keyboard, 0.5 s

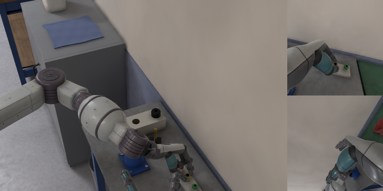R 18 762 541, -11 -17 98, 92 36 16, 119, tips 21 -14 152, 30 130 154, 6 130 155. L 160 1073 779, 49 76 -42, -65 0 -76, 4, tips 21 -40 153, 24 -75 155, 9 -54 84. Base. Camera 1123, 0 66 75, 100 0 0

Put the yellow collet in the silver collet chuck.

L> a19 r70 w9 q1 x4 middle 0 -1 -4
